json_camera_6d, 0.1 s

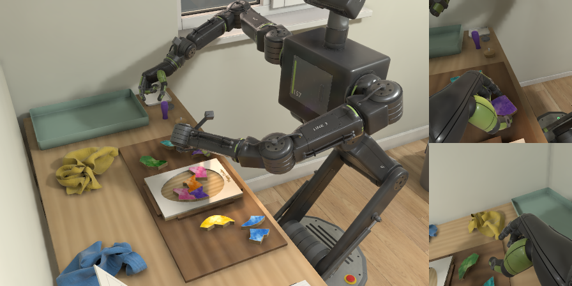R -214 -155 1569, -2 96 -29, -100 -1 1, 23, tips 15 20 124, 15 74 126, 6 43 74, -10 40 66, -21 39 60. L -39 21 1566, 48 54 70, 48 50 -72, 25, tips 15 -19 125, 15 -73 126, 6 -45 62, -10 -42 56, -22 -42 51. Base. Camera 953, 0 -81 -58
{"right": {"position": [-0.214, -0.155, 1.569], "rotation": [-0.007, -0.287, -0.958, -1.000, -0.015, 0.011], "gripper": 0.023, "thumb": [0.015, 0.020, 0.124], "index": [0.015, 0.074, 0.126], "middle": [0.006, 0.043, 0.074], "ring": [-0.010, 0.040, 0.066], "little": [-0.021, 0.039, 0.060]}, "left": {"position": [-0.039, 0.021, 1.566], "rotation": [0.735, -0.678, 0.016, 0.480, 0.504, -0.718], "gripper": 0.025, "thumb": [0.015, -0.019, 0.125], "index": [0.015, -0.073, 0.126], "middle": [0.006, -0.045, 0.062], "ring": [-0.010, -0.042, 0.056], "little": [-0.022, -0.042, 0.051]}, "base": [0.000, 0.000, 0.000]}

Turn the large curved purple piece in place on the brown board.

{"right": {"position": [-0.214, -0.155, 1.569], "rotation": [-0.007, -0.287, -0.958, -1.000, -0.015, 0.011], "gripper": 0.024, "thumb": [0.015, 0.020, 0.124], "index": [0.015, 0.074, 0.126], "middle": [0.006, 0.044, 0.074], "ring": [-0.010, 0.040, 0.066], "little": [-0.022, 0.039, 0.060]}, "left": {"position": [-0.039, 0.021, 1.566], "rotation": [0.735, -0.678, 0.018, 0.482, 0.503, -0.718], "gripper": 0.029, "thumb": [0.015, -0.015, 0.125], "index": [0.015, -0.077, 0.125], "middle": [0.006, -0.045, 0.062], "ring": [-0.011, -0.043, 0.056], "little": [-0.021, -0.041, 0.052]}, "base": [0.000, 0.000, 0.000]}
